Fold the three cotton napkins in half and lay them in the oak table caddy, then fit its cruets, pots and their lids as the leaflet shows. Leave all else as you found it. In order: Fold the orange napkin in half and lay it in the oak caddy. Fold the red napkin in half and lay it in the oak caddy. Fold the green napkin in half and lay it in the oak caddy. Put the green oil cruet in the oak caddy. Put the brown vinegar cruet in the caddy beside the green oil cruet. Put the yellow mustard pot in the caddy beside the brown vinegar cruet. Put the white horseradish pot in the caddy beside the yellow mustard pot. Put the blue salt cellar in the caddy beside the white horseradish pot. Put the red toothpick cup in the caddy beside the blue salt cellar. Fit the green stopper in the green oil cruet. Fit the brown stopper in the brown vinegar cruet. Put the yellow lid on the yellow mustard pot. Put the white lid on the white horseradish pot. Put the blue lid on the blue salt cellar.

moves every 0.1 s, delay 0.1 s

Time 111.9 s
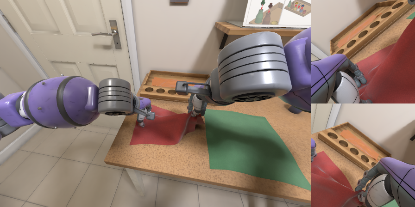C542 R534569310500600500516500599000t516546621i526555625m504556624r488551622e603512266 L492590321500600501471501404036t515478624i521426625m504426625r487427622e409549289 E508542

Lt500497500m500501500r500505500
Lt501491499i500505499m500502499
Lt501488498i500507499m500504499r500505500
Lt501490498i500506499m500503499
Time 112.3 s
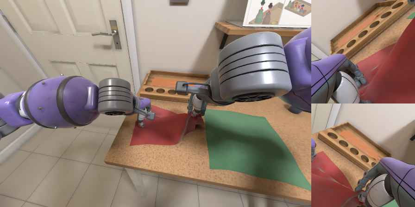C542 R534569310500600500516500599000t516546621i526555625m504556624r488551622e603512266 L492590321500600500471500404034t515477624i521429625m504427625r487431622e409549289 E508542

Lt501493499i500503500m500502500r500502500
Lt500497500i500503500m500502501r500502500
Lt499500500i500502500r500502500
Lt500495499i500505499m500503500r500502500
Lt500496499r500503500
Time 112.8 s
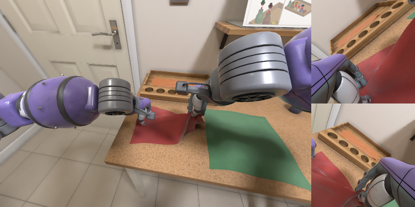C542 R534569310500600500516500599000t516546621i526555625m504556624r488551622e603512266 L492590321500600501471501404021t516468623i521433625m504430625r487434622e409549289 E508542

Lt501492498i500505499m500505499
Li500504499
Lt501489496i500507498m500506499r500501500
Lt501491497m500505499r500502500
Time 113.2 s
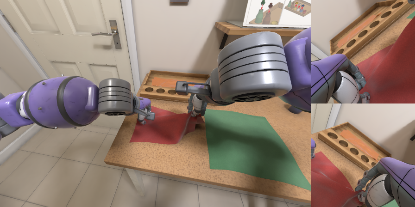C542 R534569310500600500516500599000t516546621i526555625m504556624r488551622e603512266 L492590321500600500471500404010t516461621i521439624m504433624r487437622e409549289 E508542

Lt501488496i500508498m500506499
Lr500502500
Lt501487494i500510497m500505499r500502500
Lt501487494r500503500
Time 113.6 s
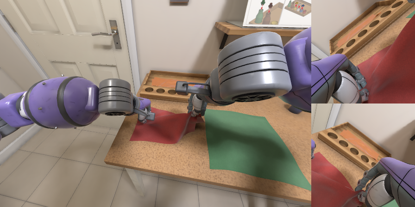C542 R534569310500600500516500599000t516546621i526555625m504556624r488551622e603512266 L492590321500600500471500404000t517456620i521442623m504439623r487439622e409549289 E508542

Lt501484493i499512496m500505499
Lr500502500
Lt502482491i499514495m500505498r500502500
Lt502481490i499515494m500505498r500502500
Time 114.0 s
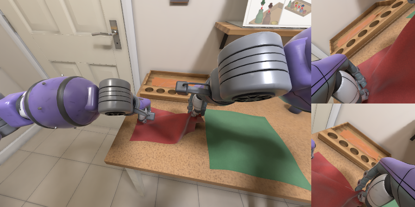C542 R534569310500600500516500599000t516546621i526555625m504556624r488551622e603512266 L492590321500600500471500404000t517456621i521442624m504442623r487442622e409549289 E508542

Lt502480490i499516494m500505498r500502500
hold
Li500516494m501505498
Lt503479490r500501500
Li500517494
Lm500505498
Lm500506498r500501500
Lt503478489i500518493
Lm500506498r500501500
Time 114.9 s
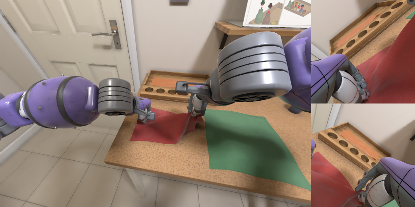C542 R534569310500600500516500599000t516546621i526555625m504556624r488551622e603512266 L492590321500600500471500404000t516456621i519442625m504444624r487445622e409549289 E508542

Lt503477489r500501500
Lm500506498r500501500
Lr500501500
Li501519492m501507497r500501500
Lt503476488
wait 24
L499501500
L499500500
L499497500500499500500
L499493500r500501500
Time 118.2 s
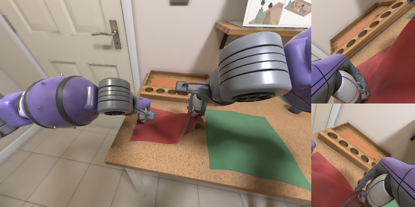C542 R534569310500600500516500599000t516546621i526555625m504556624r488551622e603512266 L492590320500600500471500404000t516456622i520442625m505444624r487447622e409549289 E508542

L499489500500498500500
L499487499500498500500
L498486499500498500500
L497486499500498500500
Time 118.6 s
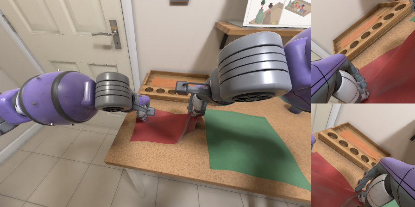C542 R534569310500600500516500599000t516546621i526555625m504556624r488551622e603511266 L491586320500600500474500404000t516455622i520442625m505444624r487448622e409547290 E508542

L497487499500498500500
L497487499500497500500
L496487498e499489501
L496486498500498500500
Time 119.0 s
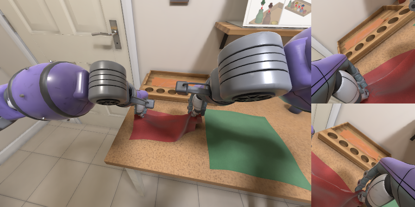C542 R534569310500600500516500599000t516546621i526555625m504556624r488551622e603512266 L490580320500600500477500403000t516455622i520442625m505444624r487448622e409545290 E508542

L496486498500498500500
L497487499500498500500
L498486499500498500500
L498487498500498501500
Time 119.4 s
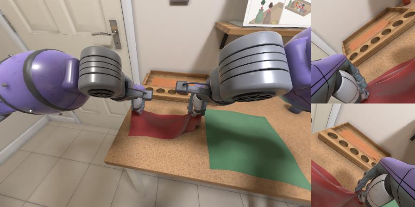C542 R534568310500600500516500599000t516546621i526555625m504556624r488551622e603511266 L488574319500600500480500402000t516455622i520442625m505444624r487448622e409541290 E508542

L498489498500498501500
L499491499
L499494500
L500497500
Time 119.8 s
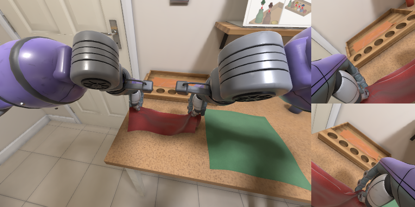C542 R534568310500600500516500599000t516546621i526555625m504556624r488551622e603511266 L488569318500600500483500402000t516455622i520442625m505444624r487448622e409538291 E508542

L500498500500499500500
L500499500
hold
hold
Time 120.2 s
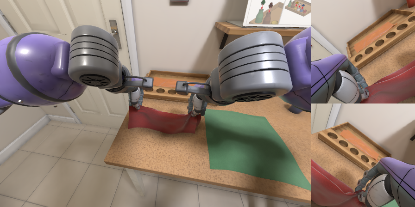C542 R534568310500600500516500599000t516546621i526555625m504556624r488551622e603511266 L488568318500600500483500401000t516455622i520442625m505444624r487448622e410538291 E508542

R500499500 L500499500
R500497501 L500497501
R500494502 L500494501
R500491502 L500491502
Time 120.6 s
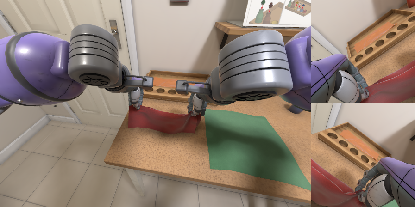C542 R534568310500600500516500599000t516546621i526555625m504556624r488551622e603511266 L487568318500600500483500401000t516455622i520442625m505444624r487448622e410538291 E508542

R500488502 L501488502
R501486503 L501486503
R501484503 L500484503
R500484503500501500500 L500484503
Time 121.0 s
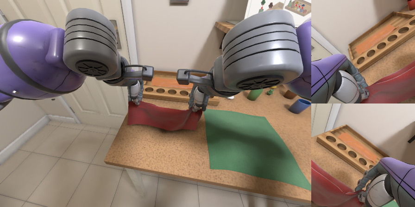C542 R534563311500600500516500599000t516546621i526555625m504556624r488551622e603509265 L488563319500600500483500401000t516455622i520442625m505444624r487448622e411535292 E508542

R500484503 L500484503
R500485503 L501485503
R501487503e500501501 L501487502e500491501
R501490503e500504502 L500490502
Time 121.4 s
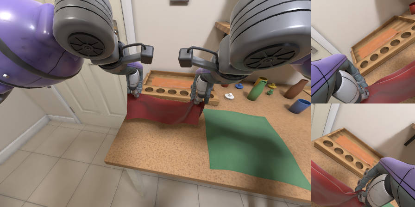C542 R534556312500600500517500599000t516546621i526555625m504556624r488551622e603506264 L488556321500600500483500401000t516455622i520441625m505444624r487448622e412532293 E508542

R500493502e500504502 L500493502
R500496501e499501501 L500496501
L500498500
R500499500 L500499500
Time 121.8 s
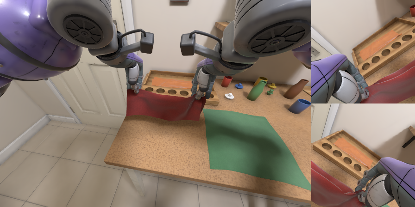C542 R534553313500600500517500599000t516546621i526555625m504556624r488551622e603508265 L488553321500600500483500401000t516455622i520441625m505444624r487448622e412530293 E508542

hold
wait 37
R500500502 L501499502
R501499504 L501499504
R503498508501500500500 L503498508501500499500
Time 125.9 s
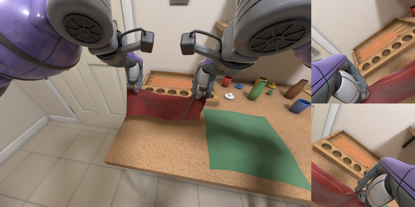C542 R534553314500600500517500599000t516546621i526555625m504556624r488551622e603508265 L488553322500600500483500401000t516455622i520441625m505444624r487448622e413530293 E508542

R505496512503500499500 L504496512502500499500
R506495517504500499500 L505494517504500499500
R507494520504500499500 L506494520504500499500
R508494521504500499500 L507494521505500500500
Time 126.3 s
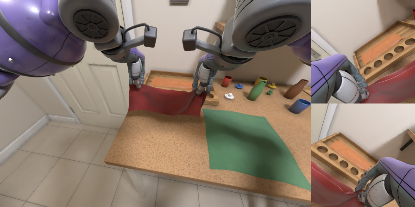C542 R536551319501600503517497599000t516546621i526555625m504556624r488551622e603508265 L490551327501600503483503401000t516455622i520441625m505444624r487448622e414530294 E508542

R508493522505500500500 L508494522505500500500
R507494521505500500500 L507494521505500499500
R507494522505500499500 L507495522505500499500
R507495522506500499500 L507495522506500499500e506498503
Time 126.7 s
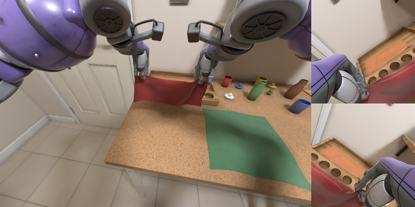C542 R539549328501600510517490598000t516546621i526555625m504556624r488551622e603509265 L493548336501600509483510402000t516455622i520441625m505444624r487448622e418530296 E508542

R508496521506500499500 L507495522506500499500e504497502
R508495522506500499500 L507495522507500498500
R507495522507500499500 L506496521507500498500
R507496522507500499500 L506497522507500499500
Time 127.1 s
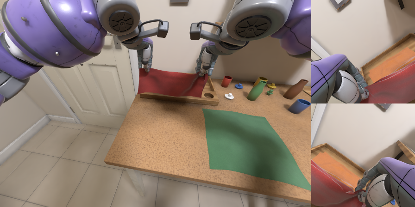C542 R543547338503598517516482597000t516546621i526555625m504556624r488551622e602510266 L496546346503598518484518403000t516455622i520441625m505444624r487448622e420529298 E508542

R507497521507500499500m500491496e500500500 L506496522507500499500
R506497519506500499500e499500501 L506496519506500499500
R504497514505500499500 L504497514505500499500i500520492
R503498509504500500500 L503499509504500499500
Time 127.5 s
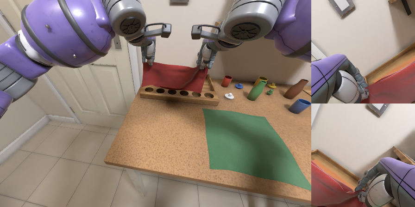C542 R546545347505596527516473595000t516546621i526555625m504556624r488551622e602511267 L498545355504596527484527405000t516455622i520441625m505444624r487448622e423530299 E508542

R502500505503500500500 L502500505
R501500503 Lm500507497
L500499501501500500500
hold
